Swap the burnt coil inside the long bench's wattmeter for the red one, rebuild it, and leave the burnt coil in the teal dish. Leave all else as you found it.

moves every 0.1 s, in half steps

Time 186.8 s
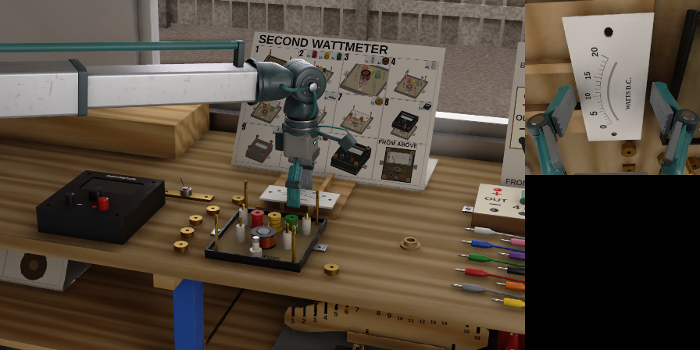C522 R522666642500600500470500405078e499607632

hold
hold
hold
hold
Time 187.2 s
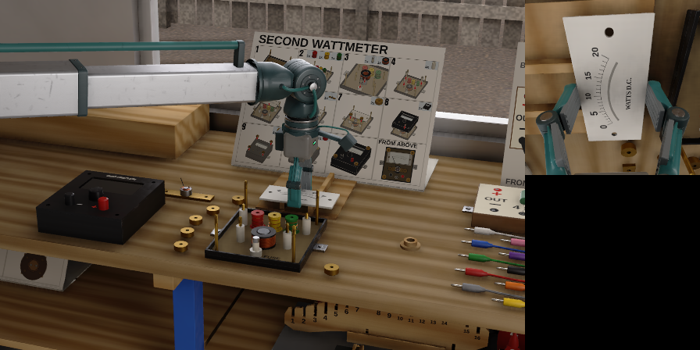C522 R522666642500600500470500405067e499607632

hold
hold
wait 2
R500494500
R500486500
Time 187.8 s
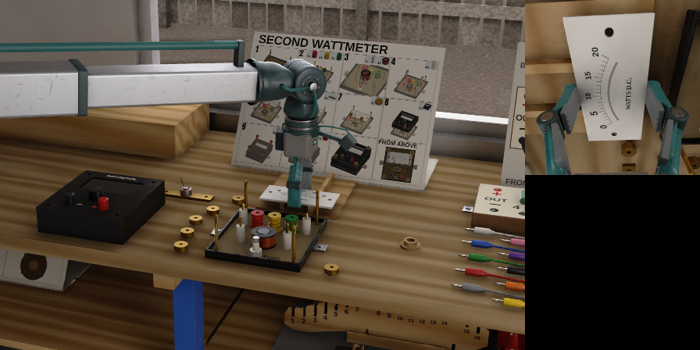C522 R522666642500600500470500405067e500607632

R500464500
R499442496
R496410490
R490388479
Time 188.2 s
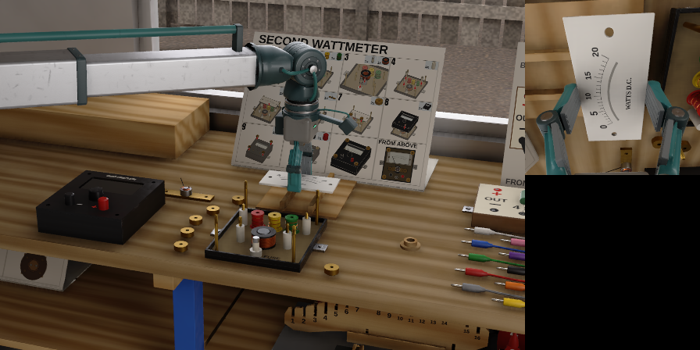C522 R522656641500600500470500405067e499600632

R482372459
R471374436
R459394409
R451424392
